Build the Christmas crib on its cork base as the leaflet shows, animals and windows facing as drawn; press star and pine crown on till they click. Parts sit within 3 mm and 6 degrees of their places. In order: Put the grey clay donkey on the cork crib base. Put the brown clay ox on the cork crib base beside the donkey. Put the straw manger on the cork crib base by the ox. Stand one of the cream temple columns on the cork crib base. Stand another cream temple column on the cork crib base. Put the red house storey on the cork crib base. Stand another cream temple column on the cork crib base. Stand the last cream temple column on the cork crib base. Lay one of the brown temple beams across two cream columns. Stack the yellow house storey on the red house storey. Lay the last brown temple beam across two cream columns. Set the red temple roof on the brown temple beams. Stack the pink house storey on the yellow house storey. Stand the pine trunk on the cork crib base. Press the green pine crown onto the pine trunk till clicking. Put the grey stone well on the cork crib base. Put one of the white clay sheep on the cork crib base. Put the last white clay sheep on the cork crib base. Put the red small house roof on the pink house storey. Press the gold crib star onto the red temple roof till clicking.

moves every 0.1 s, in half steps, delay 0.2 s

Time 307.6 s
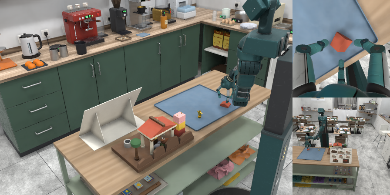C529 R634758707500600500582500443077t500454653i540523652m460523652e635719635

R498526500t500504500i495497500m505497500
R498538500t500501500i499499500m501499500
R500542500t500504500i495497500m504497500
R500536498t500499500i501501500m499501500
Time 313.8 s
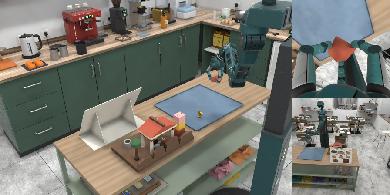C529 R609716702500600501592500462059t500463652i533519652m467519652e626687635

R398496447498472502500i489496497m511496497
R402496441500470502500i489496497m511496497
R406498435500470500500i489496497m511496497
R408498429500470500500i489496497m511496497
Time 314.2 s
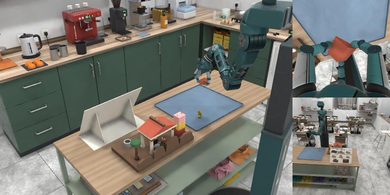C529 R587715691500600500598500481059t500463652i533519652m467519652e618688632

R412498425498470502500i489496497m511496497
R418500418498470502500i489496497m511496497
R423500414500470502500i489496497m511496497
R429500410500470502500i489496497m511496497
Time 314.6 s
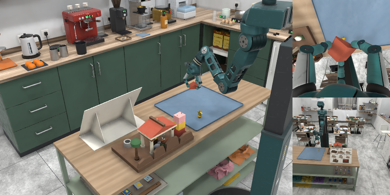C529 R568715676500600500600500503059t500463652i533519652m467519652e611690626

R435500406498468500500i489496497m511496497
R441502402498468500500i489496497m511496497
R447504398498468500500i489496497m511496497
R453504393498468502500i489496497m511496497
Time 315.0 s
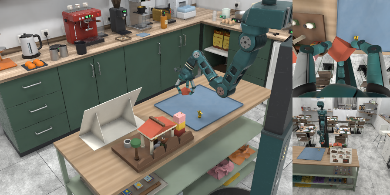C529 R553715657501600500597499526059t500463652i533519652m467519652e606692618

R461506391498468502500t500505499i489496497m511496497
R469508393498468502500i489496497m511496497
R477512399498470500500i489496497m511496497
R485518410500474500500i489496497m511496497
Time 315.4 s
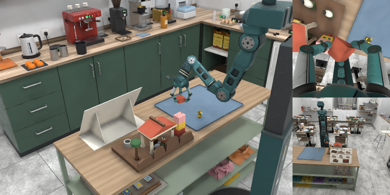C529 R544717635500600500588500548059t500463652i533519652m467519652e604693610

R490524430500478500500i489496497m511496497
R495530458i489496497m511496497
R499530482498494502500i489496497m511496497
R502520496i489496497m511496497
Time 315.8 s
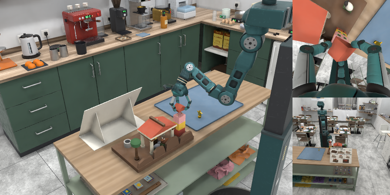C529 R540721617500600501578499563059t500463652i533519652m467519652e606695603

Ri489496497m511496497
Ri489496497m511496497
Ri489496497m511496497
Ri489496497m511496497
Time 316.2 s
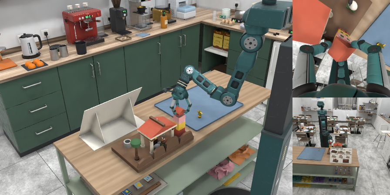C529 R541724616499600500577500564059t500463652i533519652m467519652e608696602

R498504500500502498500i489496497m511496497
R498508502500502496500i489496497m511496497
R498510502i489496497m511496497
R498510500i489496497m511497497
R500510500i489496497m511497497
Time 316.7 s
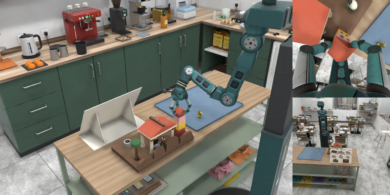C529 R540725616501600500578499563059t500463652i533519652m467519652e607695602

R502510500i489496497m511497497
R500510498500498500500i489496497m511496497
R500510498i489496497m511496497
R500508500i489496497m511496497
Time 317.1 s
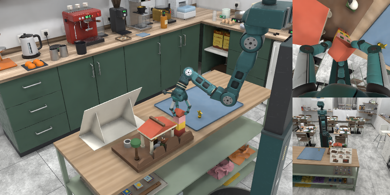C529 R540727616501600500578499563059t500463652i533519652m467519652e608696602

R500506500i489496497m511497497
Ri489496497m511497497
Ri489496497m511496497
Ri489496497m511496497
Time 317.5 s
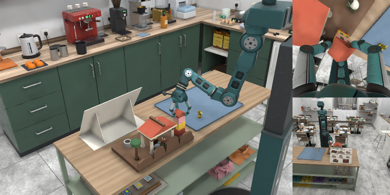C529 R540729616501600500577499564059t500463652i533519652m467519652e608696601

Ri489496497m511497497
Rt500503499i493498498m508498498
Rt500501500i498499500m502499500
Rt500499500i501500500m499500500
Rt500498500i501501500m499501500
Rt500498500i501501500m498501500
Rt500497500i502501500m498501500
Rt500495500i504503500m496502500
Rt500495500
hold
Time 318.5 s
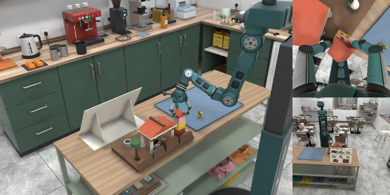C529 R540729616501600500577499564064t500460652i535520652m465520652e609696601

hold
R500496500
R500482500
R500462502
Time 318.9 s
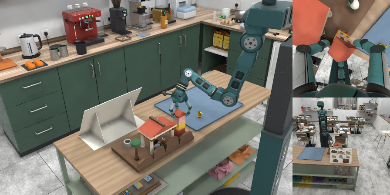C529 R540729616501600500577499564072t500456652i539522652m462522652e609696601

R502446510500504500500
R507442524500510500500i499500500m501500500
R513450546500522500500t500504500i495497500m505497500
R520464563500532500500t500503500i498499500m502499500
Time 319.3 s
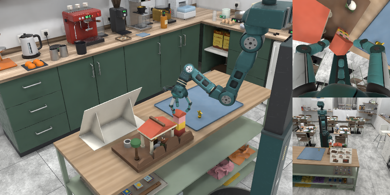C529 R541721618501600500578499562073t500456652i539522652m462522652e606695603

R526480571500536500500t500504500i496498500m504498500
R532492571500538498500t500504500i496498500m504498500
R536500571502538498500t500504500
R538506569502538500500t500507500i494496500m506496500
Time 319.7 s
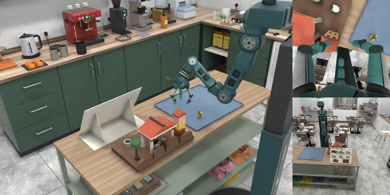C529 R545714631500600500590500543065t500459652i536521652m465520652e605694607

R542512567502538500500t500511500i490494500m509495500
R546516565502538500500t500502500i497498500m503498500
R548520563502538500500t500500501
R552526560500536500500t500503500i498499500m502499500
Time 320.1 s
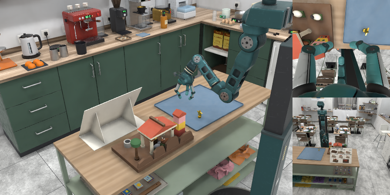C529 R554716645501600500599499516047t500468652i528516652m472516652e609695609

R554534558500536500500t500505500i496498500m504498500
R556542554502538500500t500506499
R560554550502538500500t500505500i496498500m504498500
R559564546502536500500t500505500i496498500m504498500
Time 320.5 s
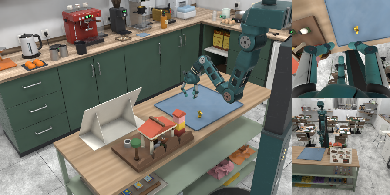C529 R565722657500600499599500489042t500471652i526515652m475515652e614696609

R553576540502530500500i496498500
R545580531502524500500t500503499i496498499m504498499
R531578519502518500500t500500501i500500501m500500501
R518570511502512500500t500501500i498499500m502499500
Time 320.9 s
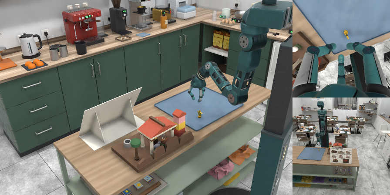C529 R576736667500600499594500466032t500476652i521512652m479512652e620697604

R508554506t500499501i500500501m499500501
R504538502
R500520500
hold
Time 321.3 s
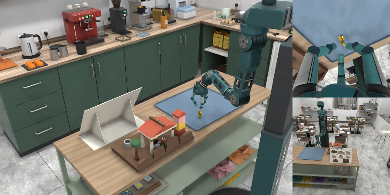C529 R580749669500600500591500459031t500477653i520512653m480512652e622697601

hold
R500512500500502498500t500502500i499499500m501499500
R500526500
R500536500
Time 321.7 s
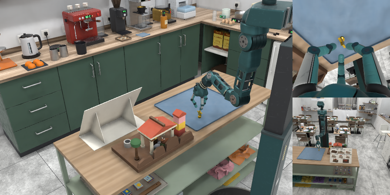C529 R580751669500600500591500459031t500476653i521512653m479512653e622697601

R500538500
R500534500
R500524500
R500518500
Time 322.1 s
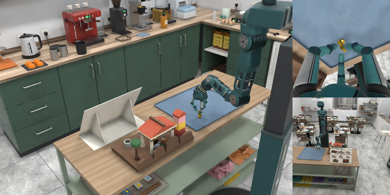C529 R580758669501600500591499458028t500478653i520511653m480511653e622697601

R500514500
R500510500
hold
hold
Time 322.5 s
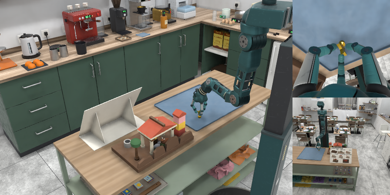C529 R580762669501600500591499458028t500478653i520511653m480511653e622697601

Rt500504500i497498500m503498500
Rt500506500i492495500m508496500
Rt500506500i495497500m509495500
Rt500506500i495497500m505497500
Rt500502499i497499499m502499499
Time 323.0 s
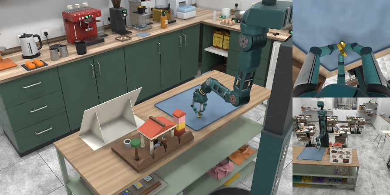C529 R580762669501600500591499458023t500481653i517510653m483510653e622697601

Rt500505497i492495496m506497496
Rt500509495i487493493m511494493
Rt500511495i485491491m513492492
Rt500509496i486492492
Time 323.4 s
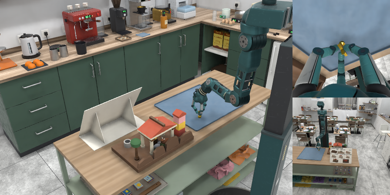C529 R580762669501600500591499458012t500486652i513508653m488507652e622697601

hold
hold
R500482498
R498462498
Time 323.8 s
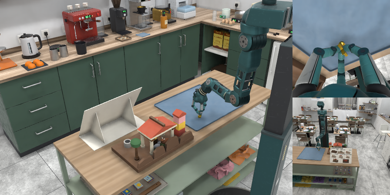C529 R580762669501600500591499458007t500489651i513507652m491505650e622697601

R492440498500498500500
R484424496500494500500
R470410493500486500500
R458404489500478500500
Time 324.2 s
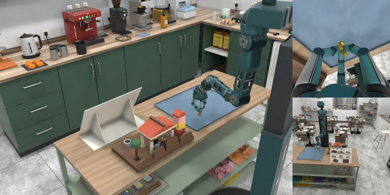C529 R580755669500600500591500459007t500489651i513507652m491505650e622697601

R443404484502472500500
R435408478500470500500
R427416470500466498500
R423424464500462498500
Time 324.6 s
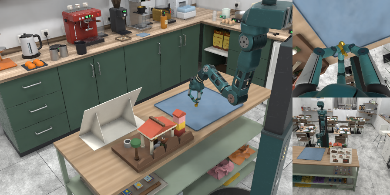C529 R571736666500600501596500472007t500489651i513507652m491505650e619697605

R421434458502460500500
R423440454502460500500
R424448450500460500500
R426456446500460500500
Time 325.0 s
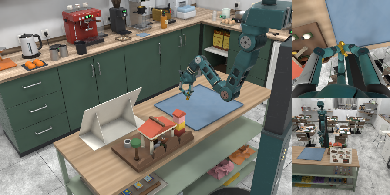C529 R556720659501600503600499498007t500489651i513507652m491505650e609694613

R428462442500462502500
R430466438500462502500
R434470432502460500500
R438474428502460500500
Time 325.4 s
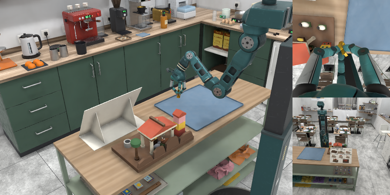C529 R540710648500600504596499526007t500489651i513507652m491505650e598690616

R440478424502460500500
R442480422500460500500
R448484418500462502500
R451488415502462502500
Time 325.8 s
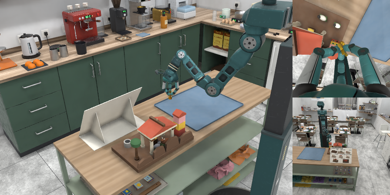C529 R526704633499600506585498553007t500489651i513507652m491505650e588686614

R455492411502460502500
R457494409502460500500
R461500405500462500500
R467506405500462502500
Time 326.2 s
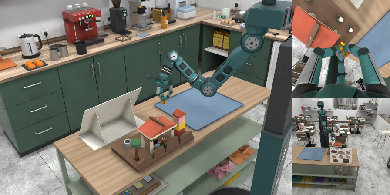C529 R516702616496600507566497575007t500490651i513507652m491505650e580683608

R475514415500466502500
R482520431502472502500
R491528456500482500500
R495532478
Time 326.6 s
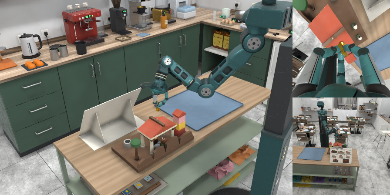C529 R508703596494600507544496590007t500490651i513507652m491505650e574681601

R500522494
R500508500
R500500502500500502500
hold
